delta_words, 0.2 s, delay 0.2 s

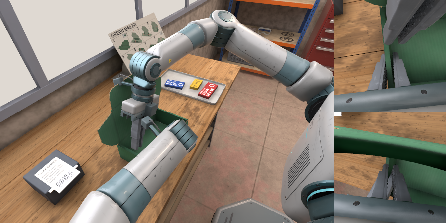R -102 505 407, -17 94 -28, 48 33 81, 10. L -91 579 379, -46 85 27, 51 0 86, 13. Base. Camera 606, 0 66 75, 100 0 0

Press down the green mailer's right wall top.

R right 55 up 5 away 84 tipaway 8 tipright 5 open 5 L right 1 near 1 tipaway 0 open 8 B500500500
